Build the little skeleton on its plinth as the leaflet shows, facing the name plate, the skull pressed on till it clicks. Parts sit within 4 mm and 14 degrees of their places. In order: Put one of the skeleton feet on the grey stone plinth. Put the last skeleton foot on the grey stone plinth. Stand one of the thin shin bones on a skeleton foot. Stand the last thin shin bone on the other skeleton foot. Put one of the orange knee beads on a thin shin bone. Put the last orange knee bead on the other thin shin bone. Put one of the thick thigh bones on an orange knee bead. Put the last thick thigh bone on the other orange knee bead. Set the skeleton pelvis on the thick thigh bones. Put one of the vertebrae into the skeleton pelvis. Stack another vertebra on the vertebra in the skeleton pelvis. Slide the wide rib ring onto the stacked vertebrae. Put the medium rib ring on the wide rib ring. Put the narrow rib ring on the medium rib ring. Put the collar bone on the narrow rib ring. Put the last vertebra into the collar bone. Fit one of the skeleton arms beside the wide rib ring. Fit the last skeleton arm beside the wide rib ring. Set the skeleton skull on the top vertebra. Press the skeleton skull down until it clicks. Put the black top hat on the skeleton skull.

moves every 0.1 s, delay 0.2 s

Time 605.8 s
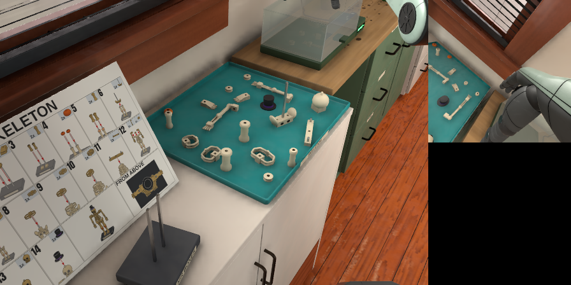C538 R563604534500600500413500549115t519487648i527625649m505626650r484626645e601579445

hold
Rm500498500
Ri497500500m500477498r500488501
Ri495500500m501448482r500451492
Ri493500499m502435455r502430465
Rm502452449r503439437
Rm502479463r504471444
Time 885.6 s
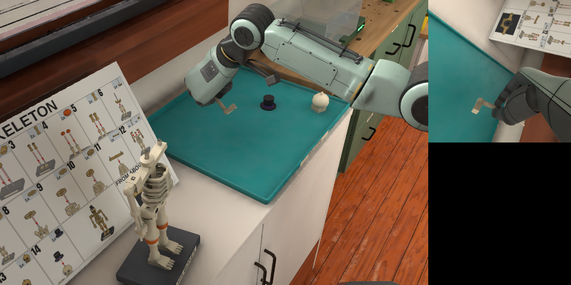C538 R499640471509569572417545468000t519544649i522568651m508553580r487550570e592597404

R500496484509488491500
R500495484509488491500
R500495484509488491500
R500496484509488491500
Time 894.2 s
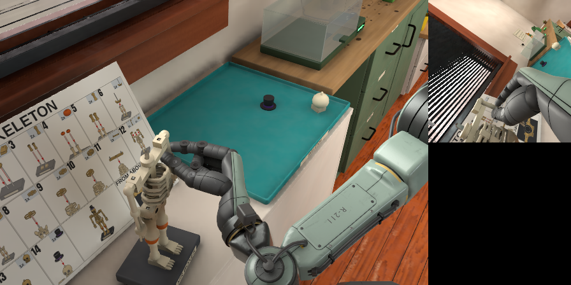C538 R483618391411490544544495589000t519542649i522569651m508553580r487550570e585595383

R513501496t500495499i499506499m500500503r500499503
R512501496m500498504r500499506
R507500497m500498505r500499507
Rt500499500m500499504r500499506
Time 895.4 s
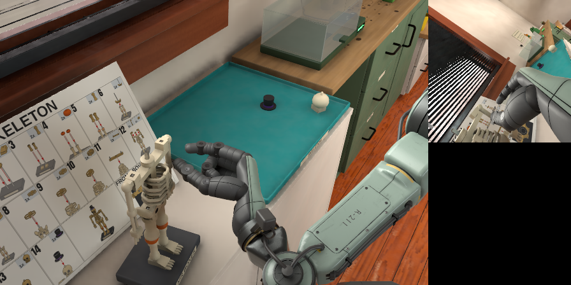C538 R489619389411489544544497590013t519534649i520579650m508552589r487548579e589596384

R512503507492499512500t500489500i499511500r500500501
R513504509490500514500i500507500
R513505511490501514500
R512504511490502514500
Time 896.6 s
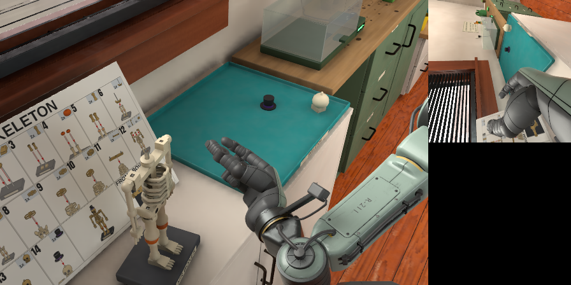C538 R504622403430459559531557576036t519518649i520594650m508552589r487548580e596598390

R508503512491505515500
R508503512492505515500
R508503511492505515500
R507503511492506515500
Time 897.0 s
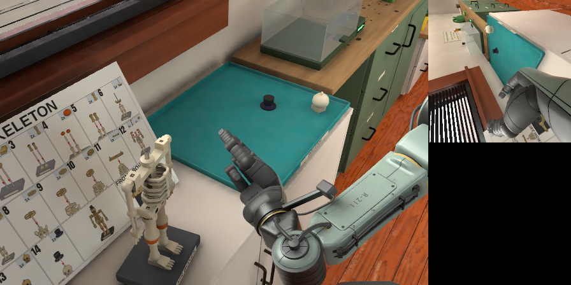C538 R509624409445453570520573565036t519518649i520594650m508552589r487548580e596598390

R507503511492506515500
R506502510493506515500
R506502510493506515500
R506502511493506515500
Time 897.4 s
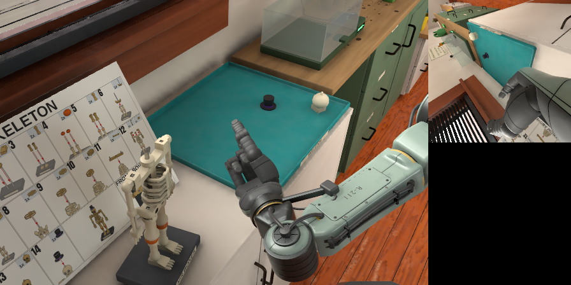C538 R513625414463451579507584554036t519518649i520594650m508552589r487548580e596598391

R507502511493507515500
R506502511494507515500
R505502510494507515500
R505502510494507515500
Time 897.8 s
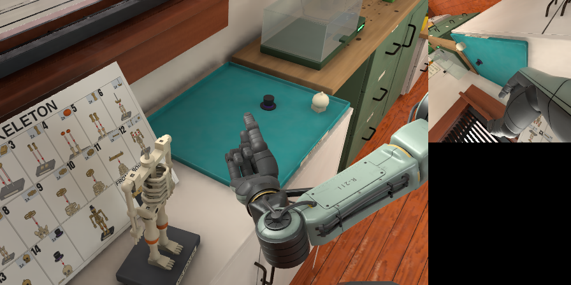C538 R516626419483454587491589545036t519518649i520594650m508552589r487548580e596598392

R505501510494508515500
R506501511495508515500
R505501510495508515500
R505501510495508515500
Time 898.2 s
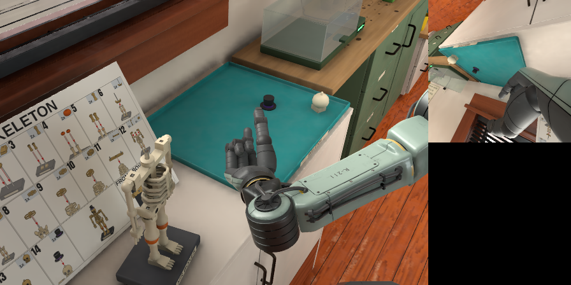C538 R520627424504460592475589539036t519518649i520594650m508552589r487548580e596598392

R505501510496508515500
R505501511496509515500
R505501511496509515500
R505501511497509515500
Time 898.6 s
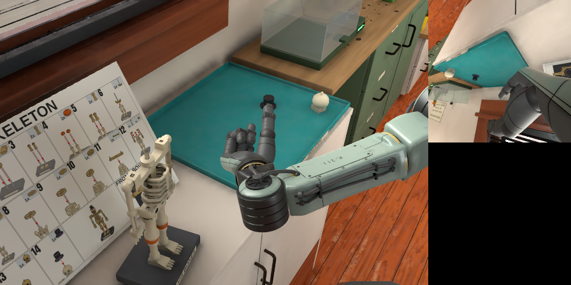C538 R523628429524470592460584537036t519518649i520594650m508552589r487548580e595598393

R505500510497509515500
R505500510497509515500
R505501511497509514500
R505501511498509514500
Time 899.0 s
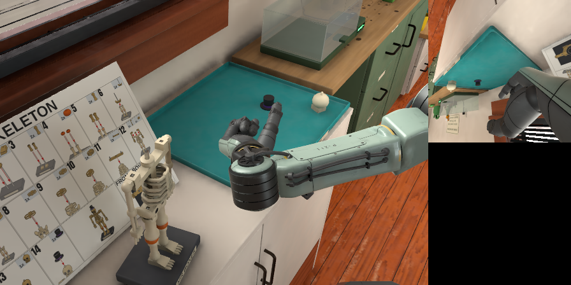C538 R526629433543483589447575540036t519518649i520594650m508552589r487548580e595598394

R505500511498510515500
R505500511498510515500
R505500511498510514500
R505500511499510514500
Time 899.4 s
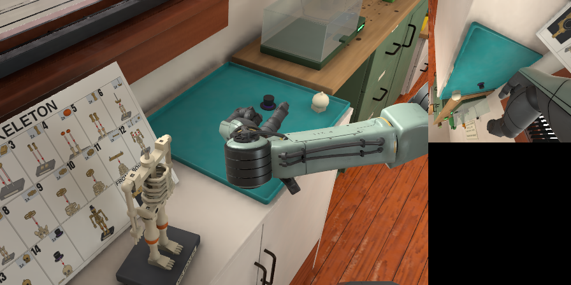C538 R529630438558498581438563546036t519518649i520594650m508552589r487548580e596598395

R505500510499509512500
R504500508499508510500
R503500507500507509500
R503500506500506508500
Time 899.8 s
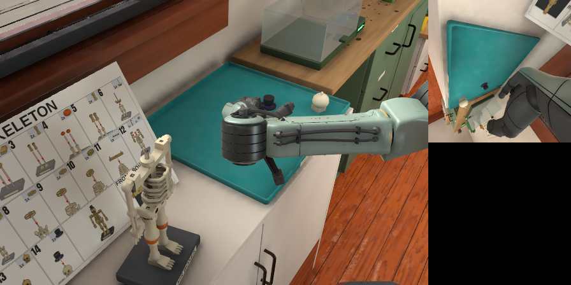C538 R531630442568512572434552554036t519518649i520594650m508552589r487548580e596598396

R503500506500505507500
R503500505500505507500
R502500503
hold
